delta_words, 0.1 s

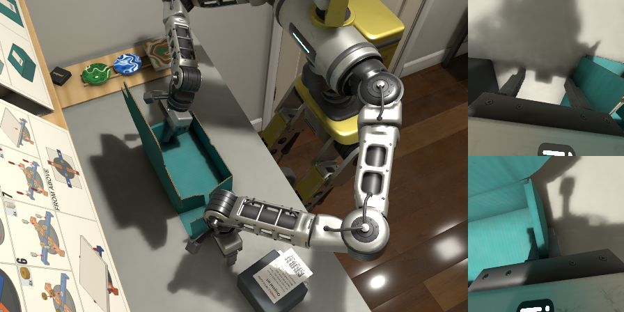R -185 1014 757, -38 90 -20, -47 0 88, 9. L -13 1024 421, 0 100 -1, -48 0 88, 78. Base. Camera 1037, 1 83 56, 100 -2 0

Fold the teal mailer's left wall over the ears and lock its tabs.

R left 1 down 20 near 2 tipnear 1 tipleft 1 close 2 L left 5 up 11 away 7 tipaway 0 open 2 B500500500
